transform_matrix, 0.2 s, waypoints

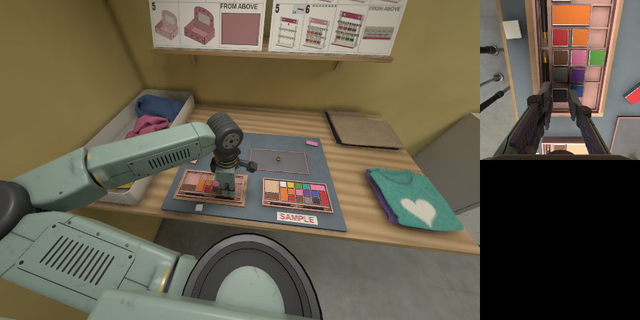R 514 83 859, 0 0 -100, 100 1 0, 23. Base. Camera 233 10 1344, 64 8 -76, 13 -99 0
matrix: -0.012 1.000 0.004 0.514 1.000 0.012 0.002 0.083 0.002 0.004 -1.000 0.859; gripper: 0.023
base: 0.000 0.000 0.000

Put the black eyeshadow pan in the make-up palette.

matrix: -0.011 1.000 0.004 0.515 1.000 0.011 0.002 0.083 0.002 0.004 -1.000 0.857; gripper: 0.000
